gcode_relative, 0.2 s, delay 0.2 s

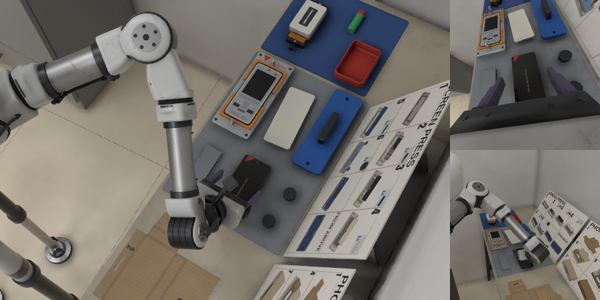R 606 -316 50, 71 30 -63, 38 -92 0, 88. Base. Camera 346 -746 1278, 21 38 -90, 81 -59 -6

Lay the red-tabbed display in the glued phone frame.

G91 G1 X0.7 Y-0.4 Z-6.7
